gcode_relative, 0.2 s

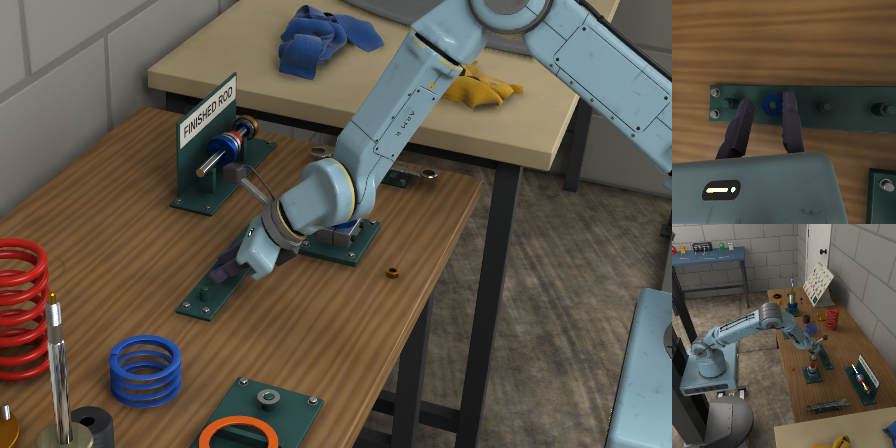R 719 42 30, 73 14 -66, 19 -98 1, 35. Camera 197 1211 860, 26 -82 -51, -94 -33 6

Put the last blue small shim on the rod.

G91 G1 X-0.1 Y-0.5 Z0.1 A0.0 B-0.1 C0.5 S0.0
